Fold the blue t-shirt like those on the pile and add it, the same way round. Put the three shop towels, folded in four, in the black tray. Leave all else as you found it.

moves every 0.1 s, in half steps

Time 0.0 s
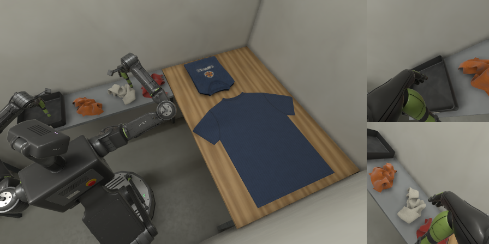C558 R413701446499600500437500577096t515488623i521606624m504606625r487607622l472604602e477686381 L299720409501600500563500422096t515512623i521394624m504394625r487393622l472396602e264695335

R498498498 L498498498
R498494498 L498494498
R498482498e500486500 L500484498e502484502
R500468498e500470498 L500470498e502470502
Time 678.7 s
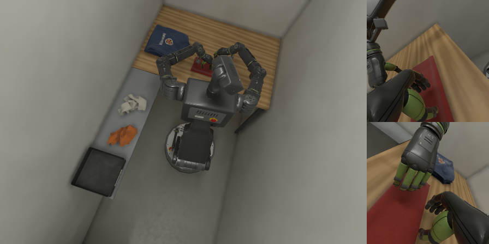C568 R594834519500600500409500542048t515515624i521578626m504578626r487579621l472581609e639770441 L568834498499600500401499513048t515484625i521422626m504422625r487421622l472419609e483783462

R485500503502494499500 L516502484502516499500
R488500501502496499500 L511502487500512500500
R493498497 L507500493500506500500
hold
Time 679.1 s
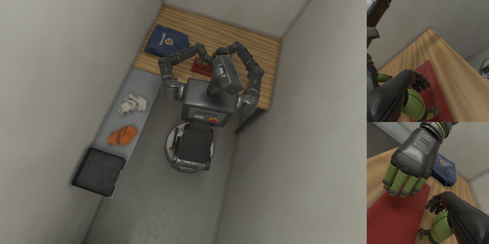C568 R592834520501600500408500539048t515515624i521578626m504578626r487579621l472581609e637770442 L571834495500600500402500522048t515484625i521422626m504422625r487421622l472419609e485783462

hold
L499498498
R499498498
R497500500 L502502496
R494502499498498501500 L507504495500502500500
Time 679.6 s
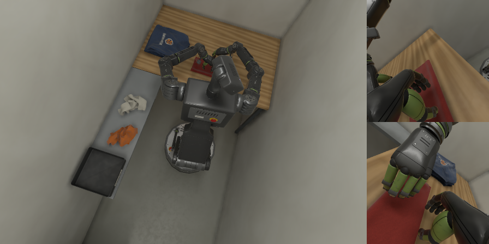C568 R591835520501600500408500539048t515515624i521578626m504578626r487579621l472581609e636770442 L571835495500600500402500522048t515484625i521422626m504422625r487421622l472419609e486783462

R492508499 L513510494
R489512498500498500500 L515512494500502500500
R487514499500496500500 L515516494500502500500
R488516501 L514516492500504500500
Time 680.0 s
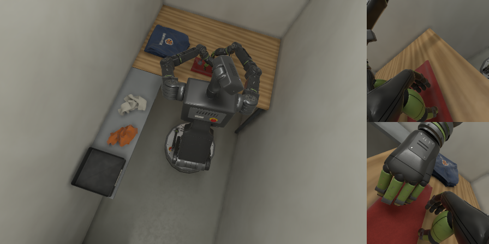C568 R589837520500600500407500537048t515515624i521578626m504578626r487579621l472581609e632772444 L574838495500600500403500523048t515484625i521422626m504422625r487421622l472419609e489785462

R490518500501498502500 L514516492
R492518499 L513516494502502499500
R492516499500498500500 L511518495502502499500
R492516499 L508518494
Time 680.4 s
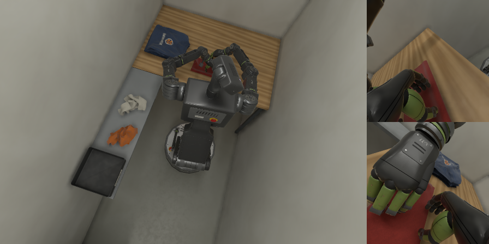C568 R587842521499600500407500536048t515515624i521578626m504578626r487579621l472581609e628774444 L577842494500600500403500525048t515484625i521422626m504422625r487421622l472419609e492786461

R493520497 L505518497
R493520497 L505520497e512502499
R496516498 L504516495
R498510497 L503508498
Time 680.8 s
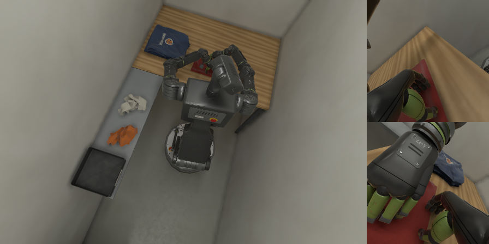C568 R586846521499600499407500536048t515515624i521578626m504578626r487579621l472581609e623776445 L578846493500600500403500526048t515484625i521422626m504422625r487421622l472419609e494787461

L500504497
R498498497
hold
hold
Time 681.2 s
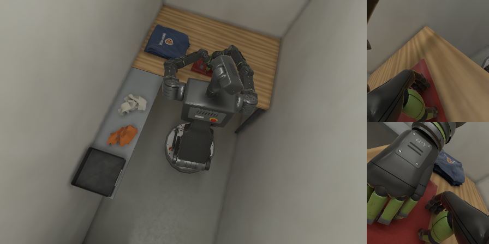C568 R586847521500600499407500536048t515515624i521578626m504578626r487579621l472581609e622776445 L579847493500600500403500526048t515484625i521422626m504422625r487421622l472419609e494788461

hold
hold
R501496494
R500494493
hold
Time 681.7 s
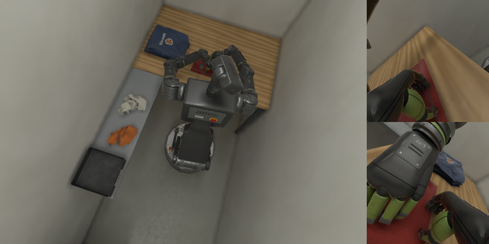C568 R586847521500600500407500536048t515515624i521578626m504578626r487579621l472581609e623776445 L579847493500600500403500526048t515484625i521422626m504422625r487421622l472419609e494788461

hold
hold
R499498496 L499498498
R499502496 L499502498
R499504496 L499504498
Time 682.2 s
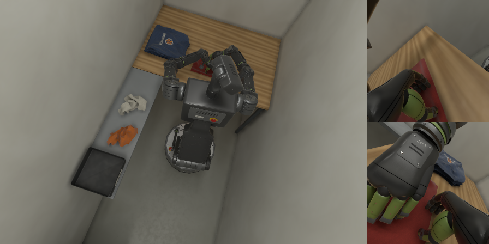C568 R586848521500600499407500536048t515515624i521578626m504578626r487579621l472581609e623776445 L579848493500600500403500525048t515484625i521422626m504422625r487421622l472419609e495788460

R498504497 L499504498
R499504496 L499504498
R499504496 L500504497
L500504497
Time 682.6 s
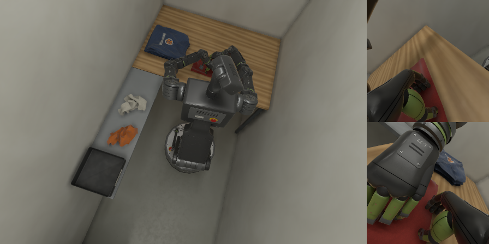C568 R586849521499600500407500536048t515515624i521578626m504578625r487579621l472581609e621777445 L579848493501600500403501525048t515485625i521423626m504422625r487421622l472419609e495788460

R501502494m500501500
hold
R499502496 Li500499499
Li500498499
Rt501500500i499500499
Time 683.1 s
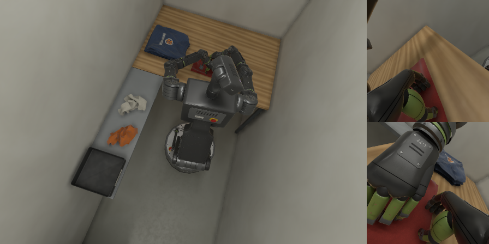C568 R586849521499600500407500536048t515515624i521578626m504578625r487579621l472581609e620777445 L579849493501600500403501525048t515485625i521422625m504422625r487421622l472419609e495788460

Rt500505500i500494500m500496500r500495500l500496500 Lt500494500i500504500m500505500r500505500l500505500
Ri500495500m500495500 L498504497
R501504494i500495500r500495500l500495500 Lr500505500l500505500
Rt500505500i500494500m500496500r500495500l500495500 Lt500495499i500504500m500505500r500506500l500505500
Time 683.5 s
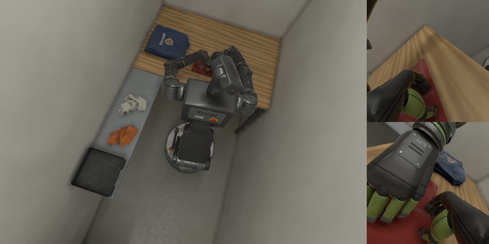C568 R586849521500600500407500536040t515518624i521573625m504573625r487574621l472575609e620777445 L579849493501600501403501525040t515481625i521426625m504426625r487427622l472425609e495788460

Rm500496500r500495500l500495500 Lr500506500l500505500
Rt500505500i500495500m500496500r500495500l500495500 L499506498t500496500i500504500m500505500r500506500l500505500
Rt500505500i500494500m500496501r500495500l500495500 Lt500497500m500505500r500506500l500505500
Rt500506500i500494500m500496501r500495500l500495500 Lt500496500i500503500r500506500l500505500
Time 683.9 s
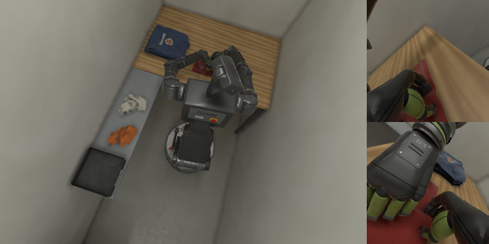C568 R586849521500600500407500536032t515521625i521568626m504569625r487568621l472570609e620777445 L579849493501600500403501526033t515478624i521429625m504431625r487434622l472431609e495789460

Rt500506500i500494500m500495500r500495500l500495500 Lt500495500i500503500m500505500r500506500l500505500
Rt500507500i500493500m500495500r500495500l500494500 Lm500505500r500506500l500505500
Rt500507500i500493500m500495500r500495500l501494500 Lt500495500i500503500m500505500r500506500l500505500
Rt500507499i500493499m500495500r500495500l501494500 Lt500495500i500503501m500505500r500506500l500505500
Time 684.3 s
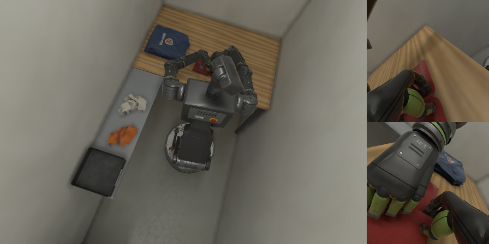C568 R586849521500600500407500536018t515528625i521559626m504561625r487560621l472561609e620777445 L579849493501600501403501525024t515474625i521433625m504437625r487443622l472438609e495788460

Rt500507499i500492499m500495500r500495500l500494500 Lt500494500i500503501m500505500r500506500l500505500
Rt500507499i500493499m500495500r500495500l500495500 Lt500494500i500504500m500505500r500506499l500506500
Ri500494500m500495500r500495500l500494500 Lt500494500i500506500m500505500r500506499l501506500
R499506496t500506500i500494499m500495500r500495500l500494500 Lt500494500i500506500m500505500r500506500l501506500
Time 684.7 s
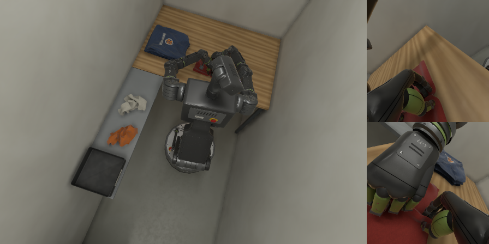C568 R586849521499600500407500536007t515532625i521553626m504555625r487554622l472554610e620777445 L579848493501600500403501525013t514468625i521438626m504443625r487449622l472445609e495788460

Rt500501500i500493498m500495500r500495500l500494500 Lt501493500i500506500m500505500l500506500
Rm500495500r500495500 Lt501493500i500506500m500505500l500505500
R503506493m500494500r500495500 L496506498t500492499i500506500m500505500
Rm500494500 Lt500491499i500507500m500506500
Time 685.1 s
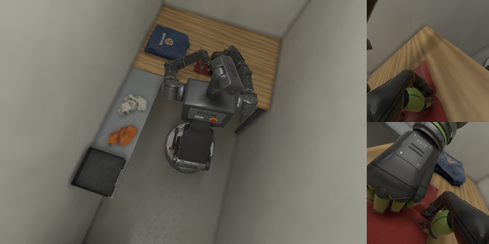C568 R586849521499600500407500535005t515530625i522550625m504550626r487548622l472549610e619777446 L579848493501600500403501525002t515463625i521444626m504448626r487452622l472451609e495788460

Rt501517496i498493498m500497498 Lt500491499i500508499m500506500
Rt503531489i498486494m501495496 Lm500505499
Rt505540481i497480490m501492494 L495506496t502482494i499512496m501506497
Lt503468487i498518493m501509495
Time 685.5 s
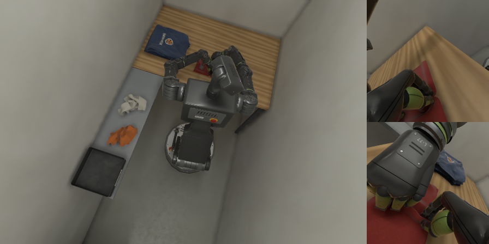C568 R586849521500600500407500536001t516534625i524549625m504550625r487547622l472549610e620777445 L579848493501600501403501526000t514462626i520447626m504450627r487452622l472451609e495788460

R498504494t504538482i494481491m500489495 Lt505458479i498524489m501513493
Ri496480490 Lt506459479
hold
R502506496t505539482i497479490
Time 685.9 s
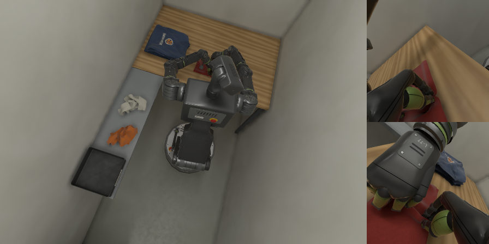C568 R586849521499600500407500536001t514534625i521550625m502550625r487547622l472549610e620777445 L579848493501600501403501525000t516461626i521447626m508450627r487452622l472451609e495788460

Lm497513493
R502504496 Li498523489
Rt505540481m504488494
hold
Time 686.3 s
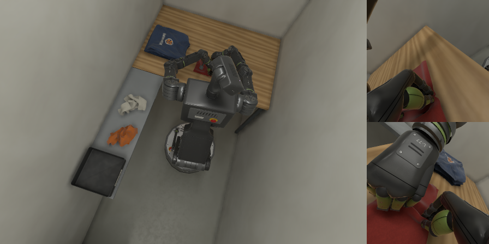C568 R586849521499600500407500536001t514534625i522549625m502550626r487547622l472549610e620777445 L579848493501600501403501526000t515460626i521446627m502450626r487452622l472451609e495788460

hold
L499506498
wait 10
R501500494 L498498497
R501492494 L498492497
R501480494 L499480498
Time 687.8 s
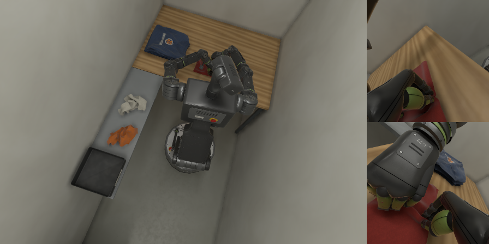C568 R586848521500600499407500536001t514534625i522549625m502550626r487547622l472549610e621777445 L579848493500600500403500526000t515460626i521446627m502450626r487452622l472451609e495788460

R501468494 L498470497
R500464493 L498464494
R500464493 L498464494
R499464496 L499466496498500501500
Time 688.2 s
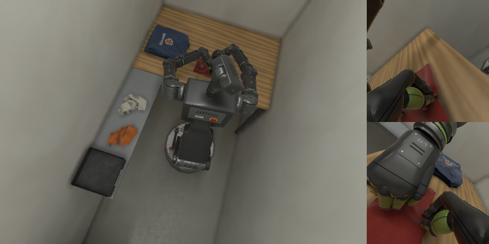C568 R586842520500600500407500536001t514534625i522549625m501550626r487547622l472549610e628775444 L578841493500600501403500525000t515460626i521446627m502450626r487453622l472451609e493786461

R499464496 L499468498
R499466496 L499466498
R499466496502500499500 L498466497
R498464494 L499466496
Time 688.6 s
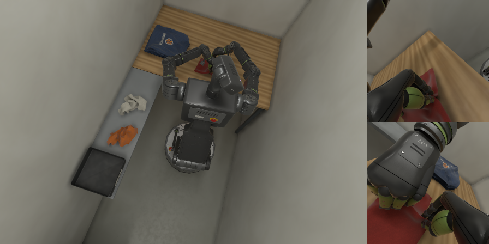C568 R586835520500600500407500536001t514534625i522549625m501550626r487547622l472549610e632772444 L578835492500600500403500525000t515460626i521446627m502450626r487453622l472451609e492783463

R499466496 L499468496
R499474496 L499474496
R500482497 L498482497
R498488497 L499490498
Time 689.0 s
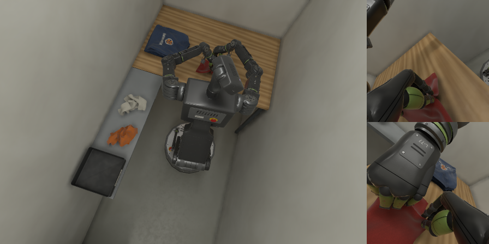C568 R586830520500600500407500536001t514534625i522549625m501550626r487547622l472549610e634770444 L578829492500600500403500526000t515460626i521446627m502450626r487453622l472451609e491781464

R498494497
hold
hold
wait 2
R499498498 L500496497
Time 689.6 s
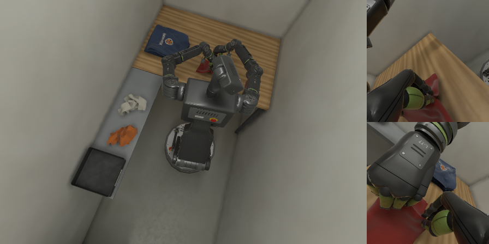C568 R586829520500600500407500536001t514534625i522549625m501550626r487547622l472549610e634769444 L578829492500600500403500526000t515460626i521446627m502450626r487453622l472451609e491781464

hold
hold
R498498497
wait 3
R500490497 L500492497
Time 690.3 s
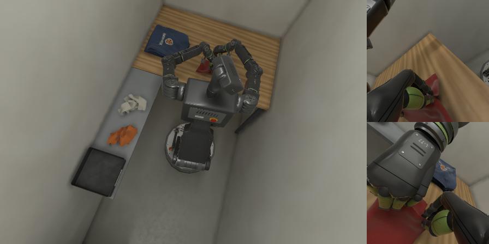C568 R586829520500600500407500536001t514534625i522549625m501550626r487547622l472549610e634769444 L578829492500600500403500526000t515460626i521446627m502450626r487453622l472451609e491781464

R500480497 L500482497
R500472497e503478508 L499472498
R498466497e503476508 L498468497
R498460497e503482505 L498464497
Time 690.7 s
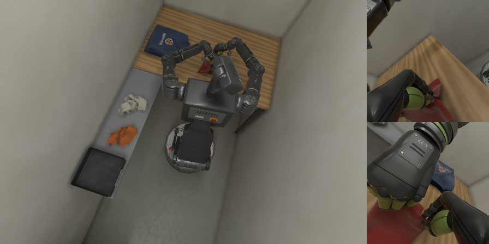C568 R586824520500600500407500536001t514534625i522549625m501550626r487547622l472549610e636766444 L578823492500600500403500526000t515460626i521446627m502450626r487453622l472451609e490779465

R498458494 L498460497
R498458494 L497458495e497476510
R498458494 L497458492
R498456494 L498458494
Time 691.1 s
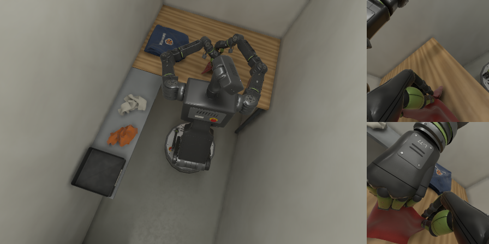C568 R586815519500600500407500536001t514534625i522549625m501550626r487547622l472549610e638762444 L578815491500600500403500526000t515460626i521446627m502450626r487453622l472451609e489775466

R497458492 L498460494
R497458492 L497460492
R497460492 L497460492
R496458491 L497460490
